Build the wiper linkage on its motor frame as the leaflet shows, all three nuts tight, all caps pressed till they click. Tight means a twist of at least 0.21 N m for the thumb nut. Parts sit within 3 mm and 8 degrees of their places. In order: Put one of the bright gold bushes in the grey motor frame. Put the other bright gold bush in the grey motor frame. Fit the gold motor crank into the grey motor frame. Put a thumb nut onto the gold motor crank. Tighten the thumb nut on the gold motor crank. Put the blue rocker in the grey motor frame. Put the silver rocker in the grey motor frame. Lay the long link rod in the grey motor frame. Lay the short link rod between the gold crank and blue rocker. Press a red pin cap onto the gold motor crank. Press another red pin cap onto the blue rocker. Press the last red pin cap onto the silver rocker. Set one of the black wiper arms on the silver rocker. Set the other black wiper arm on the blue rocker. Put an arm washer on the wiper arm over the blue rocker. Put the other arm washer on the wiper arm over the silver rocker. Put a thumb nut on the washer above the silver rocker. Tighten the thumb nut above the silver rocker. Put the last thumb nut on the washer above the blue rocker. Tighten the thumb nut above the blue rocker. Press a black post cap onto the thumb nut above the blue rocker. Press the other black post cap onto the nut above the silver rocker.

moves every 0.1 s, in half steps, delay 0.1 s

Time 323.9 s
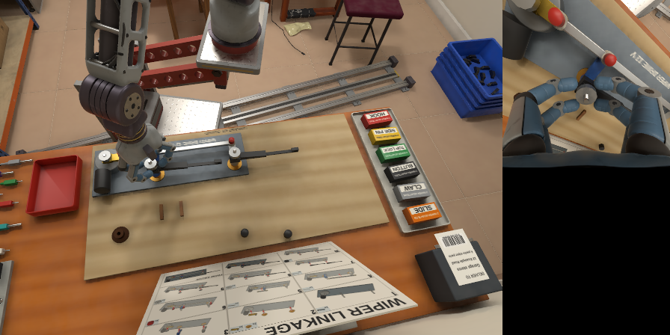C563 R446658332500600500562500578021t518482630i518518630m482518630r482482630e469528394

hold
hold
Rt500503500i500497500m500497500r500503500
Rt500505500i500495500m500496500r500505500
Rm500496500
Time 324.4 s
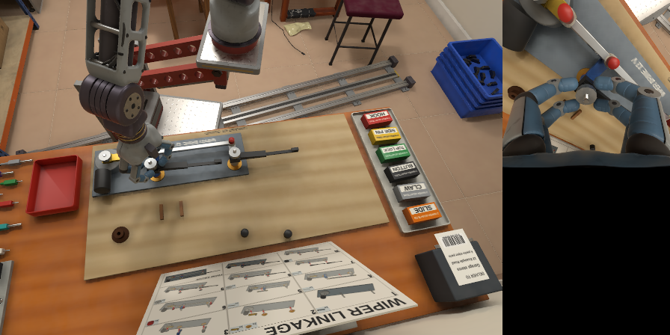C563 R446658332500600500559500581018t518483630i518517631m482517630r482483630e469528394

Rt500503500i500495500m500496500r500505500
Rt500503500i500495500m500496500r500505500
Ri500495500m500496500r500505500
Rt500503500i500495500m500496500r500505500
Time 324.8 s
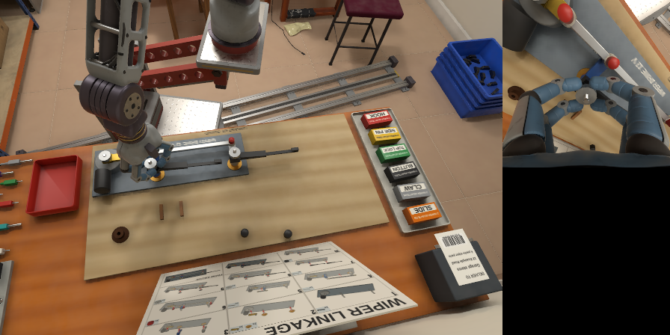C563 R446658332500600500559500581008t518488630i518512631m482513630r482488631e469528394

Rt500501500i500500499m500495500r500499500
Rt500499500i500501499m500498500
Rt500501498i500495497m500498498r500504497
Rt500504497i500491496m500495496r500509495
Rt500505497i500490496m500494496r500510495
R499498498500524500500i500492496
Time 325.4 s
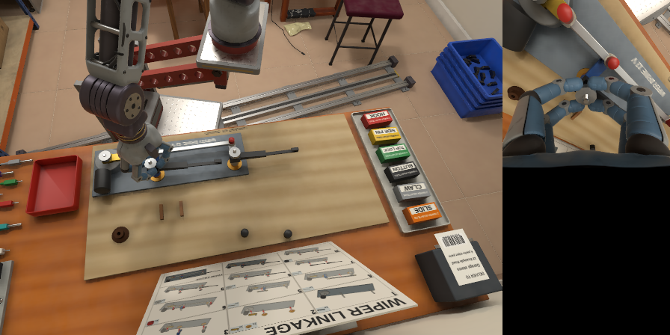C563 R446659332500600500559500581005t518489630i518509630m482509629r482490630e469528394

R500498500500568500500m500494497
R500498500500602500500r500507497
R500498500500614500500t500504498i500493496m500494497r500506497
R500498500500616500500t500505498i500493496m500493497r500507496
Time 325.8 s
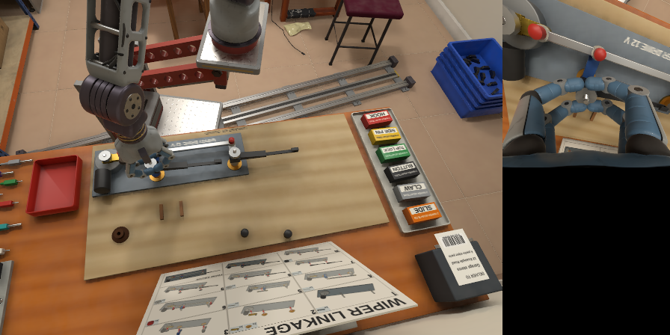C563 R446659332500600500591500541000t518490629i518506629m482507629r482494629e469528394

R500498500500616500500r500507496
R500498500500616500500i500492496m500493497r500508496
R500498500500616500500t500505498
R500498500500616500500m500493496
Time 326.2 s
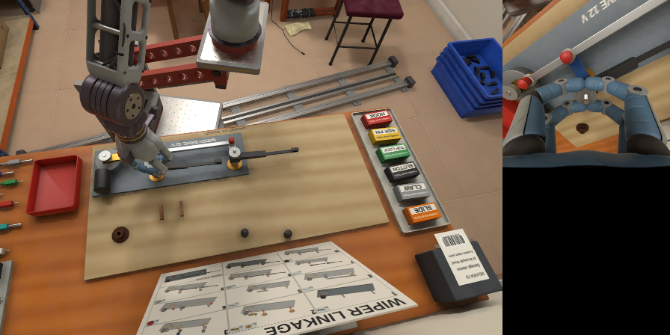C563 R446659332500600500592500461000t518492629i518505629m482507629r482494629e469528394

R500498500500616500500
R500498500500616500500
R500500500500616500500
R500500500500616500500
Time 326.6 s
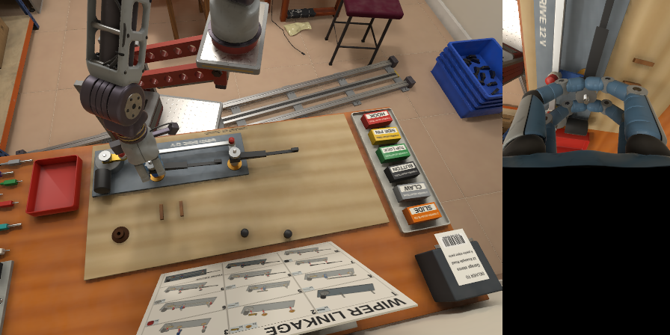C563 R446659332500600500533500406000t518492629i518505630m482507629r482494629e469528394

R500498500500616500500
R500498500500616500500
R500500500500616500500
R500500500500616500500
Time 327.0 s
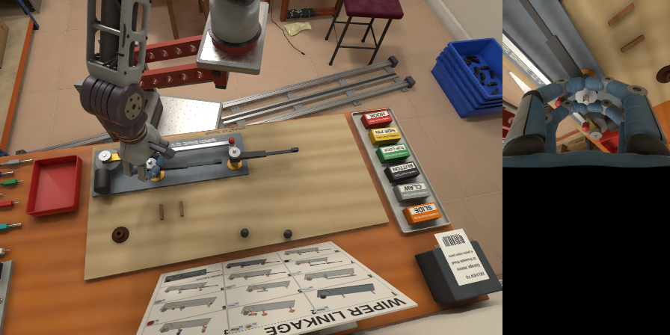C563 R445659332500600500453500412000t518492629i518505630m482507629r482494629e469528394

R500498500500616500500
R500498500500616500500
R502500499500616500500
R502500499500616500500
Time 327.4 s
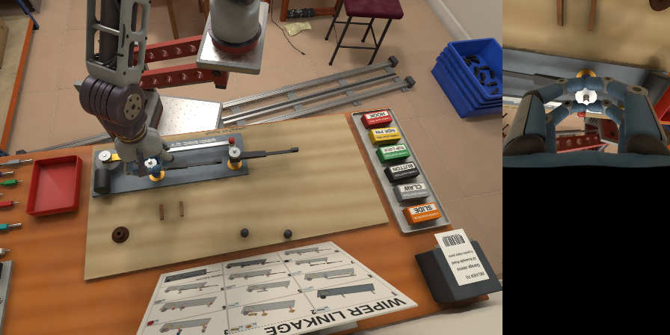C563 R445659332500600500403500475000t518492629i518505630m482507629r482494629e469529394

R500498500498616501500
R500498500498616501500
R500500500500616500500
R502500499500616500500
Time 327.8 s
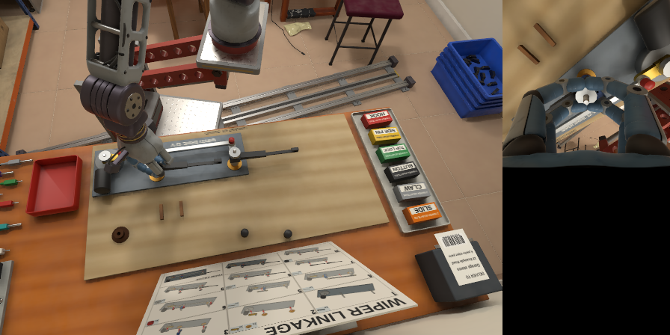C563 R446659332500600499416500555000t518492629i518505630m482507629r482494629e469528394

R502500499500616500500
R500500500500616500500
R500500500500616500500
R500498500500592500500
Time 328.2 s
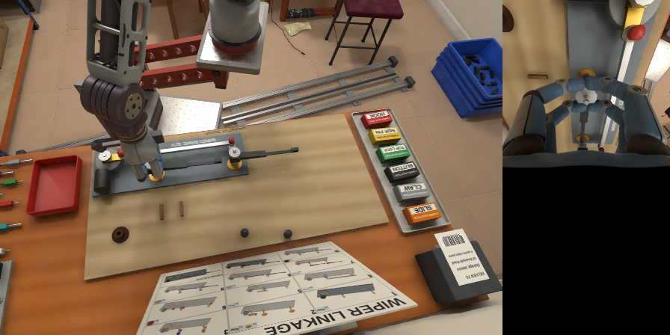C563 R446659332500600500484500599000t518492629i518505630m482507629r482495629e469528394

R500498500500548500500
hold
hold
hold
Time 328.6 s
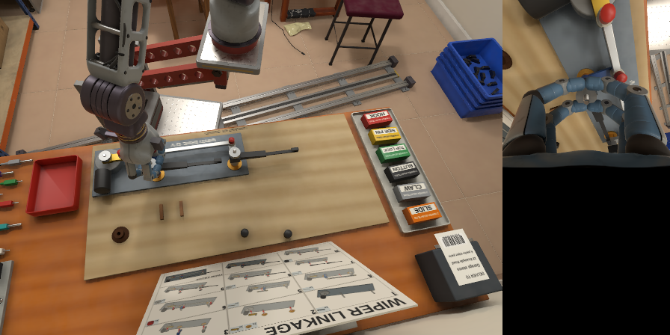C563 R446659332500600500515500599000t518492629i518505630m482507629r482495629e469528394

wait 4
Rt500503498i500493496m500493497r500506496
Rt500498500i500501499m500500499r500499499
Rt500492501i500509501m500508501r500490501
R502498499t500490501i500512501m500511501r500488501
Rt500490501i500513501m500512502r500488501
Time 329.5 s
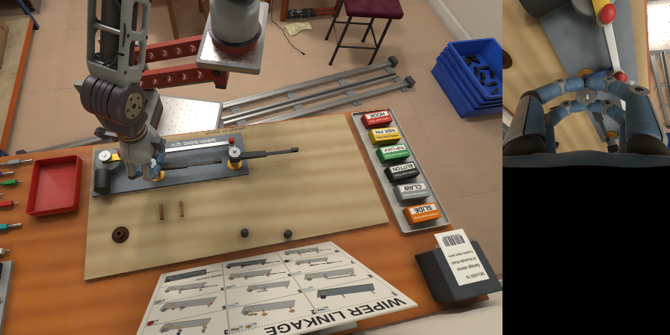C563 R445659332500600500515501599006t518488630i518510630m482510629r482490630e469528394

Ri500509500
Rt500499500i500503500m500503500r500498500
Rm500499500
R500498500m500499500
R498496501i500499500
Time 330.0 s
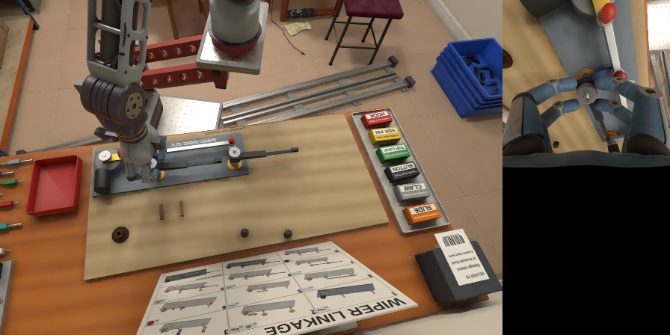C563 R446658332500600500515500599022t518481630i518519630m482519631r482481630e470528394

R498494501500476500500
R500498500500432500500
R500500500500398500500
R500500500500386500500
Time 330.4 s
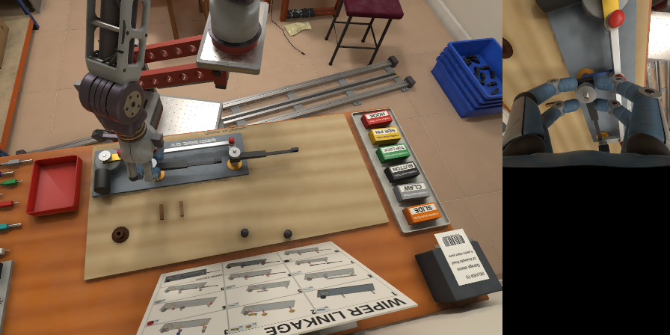C563 R446658332500600499494500600021t518482630i518519630m482518631r482482630e470528395

R500500500500386500500
R500500500500384500500
R500500500500384500500
R500500500500384500500
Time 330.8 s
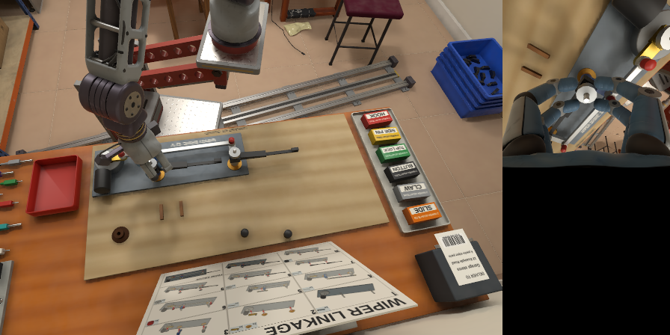C563 R446658332500600500423500564021t518482630i518518630m482518631r482482630e470528395

R500500500500386500500
R500500500500386500500
R500500500500384500500
R500500500500384500500
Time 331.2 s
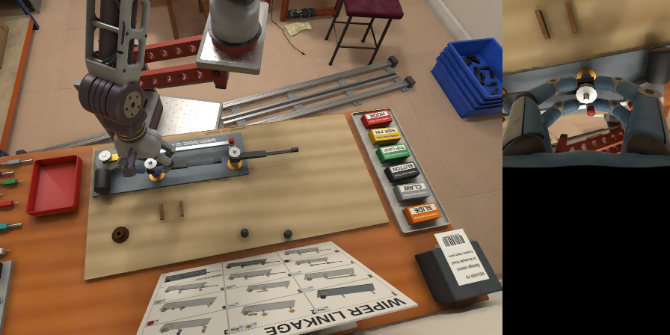C563 R446658332500600500401500487021t518482630i518518630m482518631r482482630e470528395

R500500500500384500500
R500500500500384500500
R500500500500384500500
R500500500500386500500
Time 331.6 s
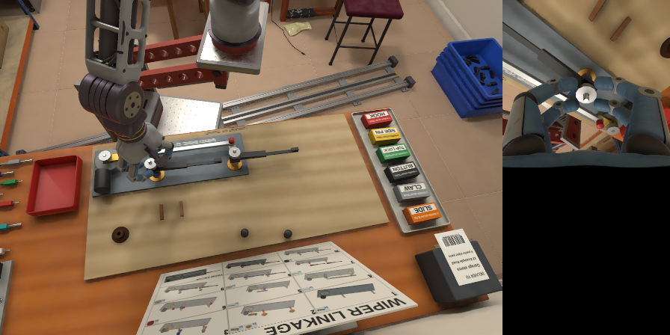C563 R446658332500600500443500418021t518482630i518518630m482518631r482482630e470528395

R500500500500386500500
R500500500500384500500
R500500500500384500500
R500500500500384500500
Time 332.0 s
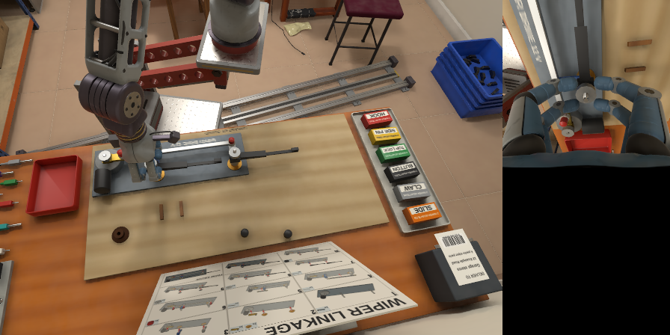C563 R446658332500600500522500402021t518482630i518518630m482518631r482482630e470528395

R500500500500386500500
R500500500500386500500
R500500500500384500500
R500500500500384500500
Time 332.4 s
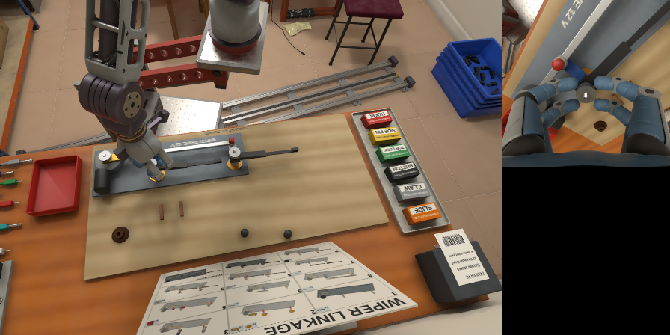C563 R446658332500600500586500450021t518482630i518518630m482518631r482482630e469528395

R500500500500410500500
R500502500500454500500
R500504500500486500500
R500504500
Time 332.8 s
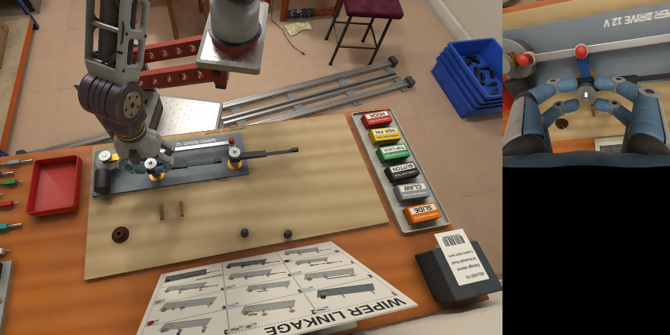C563 R446658332500600500600500509021t518482630i518518630m482518631r482482630e469528395

hold
R500502500
hold
hold
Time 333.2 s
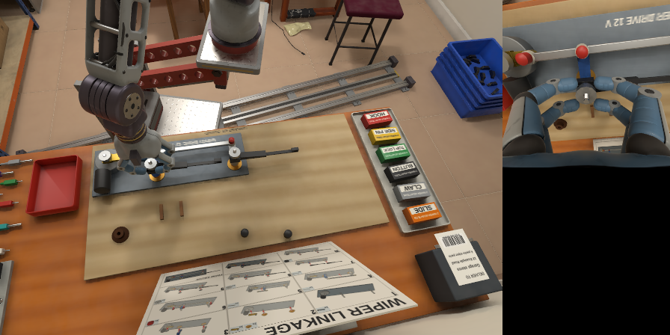C563 R446658332500600500600500510021t518482630i518518630m482518631r482482630e469528394

hold
Rt500503500i500497500m500496500r500503500
Rt500505500i500495500m500495500r500505500
Rm500495500
Rt500503500i500495500m500495500r500505500
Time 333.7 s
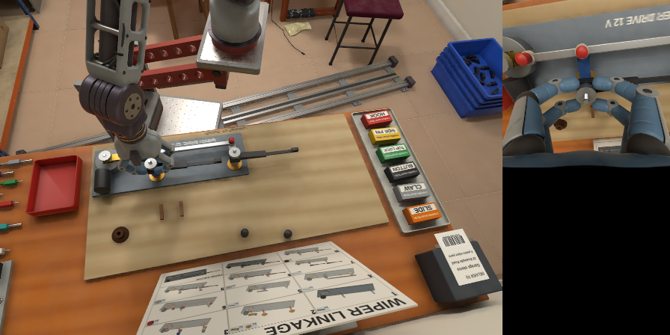C563 R446659332500600500600500510015t518485630i518515630m482515631r482485630e469528394

Rt500503500i500495500m500495500r500505500
Ri500495500m500495500r500505500
Rt500503500i500495500m500495500r500505500
Rt500499500i500499500m500499499r500501500
